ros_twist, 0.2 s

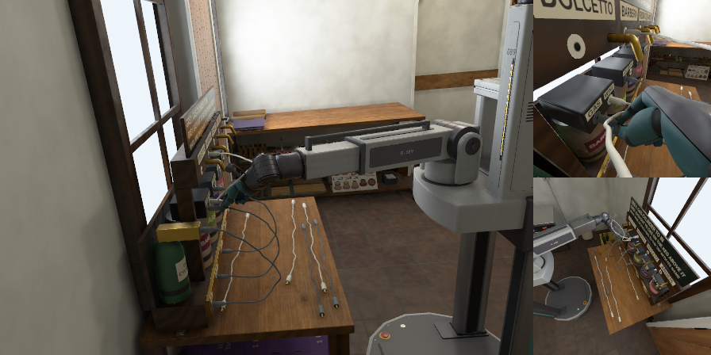R 787 104 299, 62 4 -78, 6 -100 0, 0, tips 16 45 123, 16 62 122, 6 37 82, -8 31 72, -17 31 65. Base. Camera 621 1229 798, 2 -94 -34, -100 1 -8

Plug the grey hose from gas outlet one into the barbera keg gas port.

twist: {linear: {x: 0.035, y: 0.005, z: -0.001}, angular: {x: 0.00, y: 0.00, z: 0.00}}
gripper: {position: 0.000}
thumb: {thumb_x: 0.000, thumb_y: 0.000, thumb_z: 0.000}
index: {index_x: 0.000, index_y: 0.000, index_z: 0.000}
middle: {middle_x: 0.000, middle_y: 0.000, middle_z: 0.000}
ring: {ring_x: 0.000, ring_y: 0.000, ring_z: 0.000}
little: {little_x: 0.000, little_y: 0.000, little_z: 0.000}
cmd_vel: {linear: {x: 0.000, y: 0.000}, angular: {z: 0.00}}
